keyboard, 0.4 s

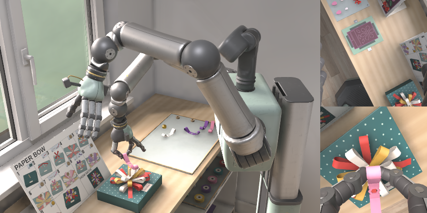R -161 1003 1535, 6 100 6, 83 -9 55, 6, tips 0 -14 144, 23 85 142, 0 10 146, -23 85 142. L -250 617 1120, -37 90 -23, -52 0 85, 126, tips 0 76 145, 23 -74 147, 0 -74 147, -23 -74 147. Base. Camera 1167, 0 45 89, 100 1 0

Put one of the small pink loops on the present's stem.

R> a1 f2 s3 x6 L> w1
